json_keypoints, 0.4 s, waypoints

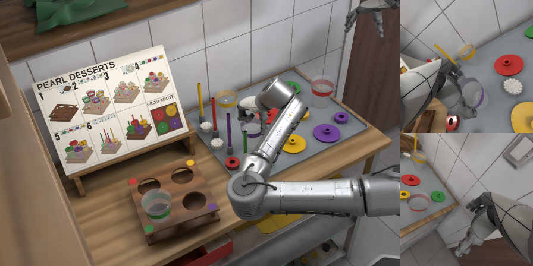R 675 -273 246, 0 0 -100, 94 34 0, 104, tips 9 -10 133, 25 112 135, 6 113 135, -11 113 131. L 661 253 97, 0 0 -100, -98 -18 0, 55, tips 11 -1 134, 16 -99 135, 7 -47 80, -11 -44 71. Base. Camera -221 953 1112, 64 -36 -68, -55 -83 -8
{"right": {"points": [674.9, -272.5, 366.3, 616.4, -293.7, 246.4, 732.7, -251.4, 246.1], "thumb": [8.8, -10.0, 133.1], "index": [24.9, 112.2, 134.9], "middle": [6.5, 112.7, 135.3], "ring": [-11.3, 113.1, 131.3]}, "left": {"points": [660.6, 253.2, 217.2, 623.7, 246.5, 97.2, 697.8, 259.7, 97.3], "thumb": [10.6, -1.4, 133.7], "index": [16.3, -99.1, 135.3], "middle": [6.9, -46.8, 80.1], "ring": [-10.8, -43.7, 70.8]}, "base": [0.0, 0.0, 0.000]}

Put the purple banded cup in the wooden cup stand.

{"right": {"ring": [-11.4, 113.0, 131.4]}, "left": {"points": [660.0, 254.1, 234.1, 631.3, 248.9, 114.0, 689.1, 259.2, 114.1], "thumb": [10.6, -14.1, 134.4], "index": [16.3, -86.9, 136.4], "middle": [6.9, -46.9, 74.6], "ring": [-10.8, -43.8, 65.9]}, "base": [0.1, 0.0, 0.000]}
